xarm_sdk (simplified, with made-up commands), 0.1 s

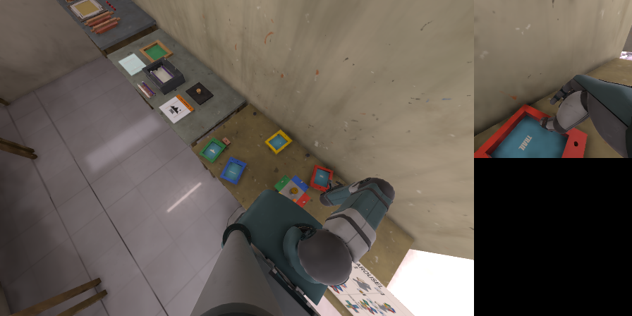R 589 -119 853, 61 36 -70, 50 -87 -1, 20, tips 15 22 124, 15 72 125, 7 43 74. Base. Camera -18 210 1901, 27 24 -93, 66 -75 0
arm.set_servo_cartesian([588.7, -118.7, 852.5, -179.2, -45.4, 29.3])
arm.set_gripper_position(180)
arm.move_thumb(14.8, 22.3, 124.1)
arm.move_index(14.7, 71.7, 124.9)
arm.move_middle(6.7, 43.4, 73.8)
base.move(0.0, 0.0, 0.0)

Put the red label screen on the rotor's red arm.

arm.set_servo_cartesian([588.3, -119.1, 849.0, -179.6, -45.6, 29.6])
arm.set_gripper_position(172)
arm.move_thumb(14.9, 23.8, 124.1)
arm.move_index(14.7, 69.6, 124.9)
arm.move_middle(6.6, 43.6, 73.6)
